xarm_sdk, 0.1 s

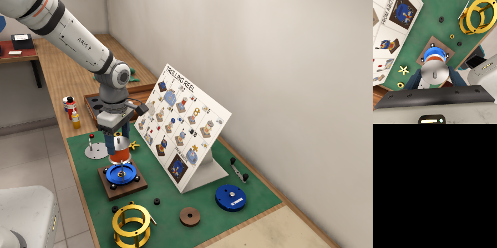R 347 273 956, 0 0 -100, -56 -83 1, 68. Base. Camera 365 -366 1450, 23 80 -55, 97 -23 7
arm.set_servo_cartesian([346.8, 273.3, 956.3, 179.7, 0.1, -34.0])
arm.set_gripper_position(522)
base.move(0.0, 0.0, 0.0)

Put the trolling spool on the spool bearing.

arm.set_servo_cartesian([347.0, 272.3, 924.1, 179.9, 0.1, -34.0])
arm.set_gripper_position(445)
